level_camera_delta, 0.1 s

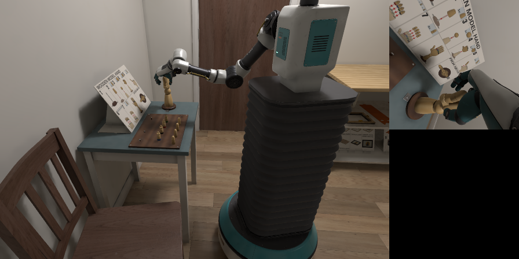R -189 455 1365, 1 87 49, -99 -6 13, 49, tips 15 14 124, 23 80 125, 6 78 126, -10 41 63, -21 39 57. Base. Camera 1366, -1 50 87, 100 2 0

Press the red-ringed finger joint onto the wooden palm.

R500500500500500500499t500500500i500499500m500500500r500500502l500500502 B500500500
